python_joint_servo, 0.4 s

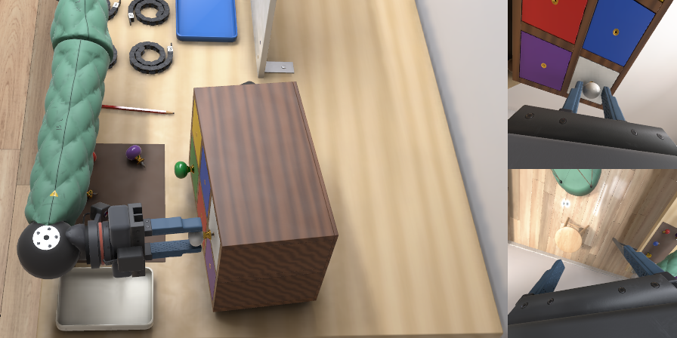R joints 107 27 -85 122 -71 93 -84, 541 47 400, 0 0 -100, 0 100 0, 110. L joints 68 40 -82 80 -14 -101 20, 985 464 166, 47 88 0, -15 8 99, 36. Torso joints 677. Camera 1497 42 1222, -42 43 -80, 61 79 10
right.servo_j([1.868, 0.468, -1.477, 2.127, -1.233, 1.621, -1.463])
right.gripper.move(0.110)
left.servo_j([1.181, 0.704, -1.425, 1.394, -0.246, -1.770, 0.342])
left.gripper.move(0.036)
torso.move(0.677)

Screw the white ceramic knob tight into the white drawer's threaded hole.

right.servo_j([1.869, 0.468, -1.477, 2.126, -1.232, 1.622, -1.463])
left.servo_j([1.076, 0.686, -1.253, 1.396, -0.359, -1.741, 0.945])
left.gripper.move(0.026)
